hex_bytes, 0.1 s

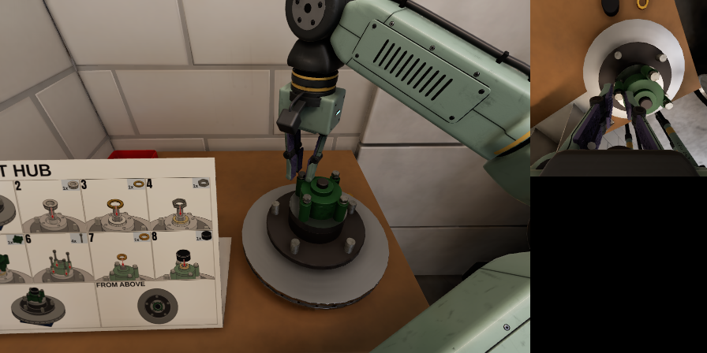R 68 279 352, 0 100 0, 85 0 -53, 19. Base. Camera 488, 0 65 76, 100 0 0

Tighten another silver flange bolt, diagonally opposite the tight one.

8008008007FB80157ED73800800800
